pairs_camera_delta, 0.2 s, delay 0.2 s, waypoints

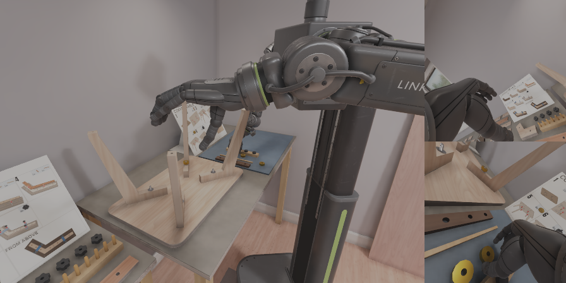R 132 53 1317, 1 92 39, -100 0 3, 25, tips 13 13 104, 13 66 105, 6 37 63, -8 34 56, -18 33 50. L -46 -18 364, -50 74 45, 83 55 1, 67, tips 12 1 105, 17 -79 106, 3 -79 105, -11 -79 102, -23 -80 90. Base. Camera 605, -1 -92 -39

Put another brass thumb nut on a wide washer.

R: position x=+1 y=+14 z=+4 grip=+1 thumb thumb_x=+0 thumb_y=+0 thumb_z=+0 index index_x=+0 index_y=+1 index_z=+0 middle middle_x=+0 middle_y=+0 middle_z=+0 ring ring_x=+0 ring_y=+0 ring_z=-1 little little_x=+0 little_y=-1 little_z=+0 | L: position x=+0 y=+0 z=+0 rotation rx=-0.3 ry=-0.3 rz=+0.0 grip=+1 thumb thumb_x=+0 thumb_y=+0 thumb_z=+0 index index_x=+0 index_y=+0 index_z=+0 ring ring_x=+0 ring_y=+0 ring_z=+0 little little_x=+0 little_y=+0 little_z=+0 | base forward=+1 left=+0 turn_left=+0.0
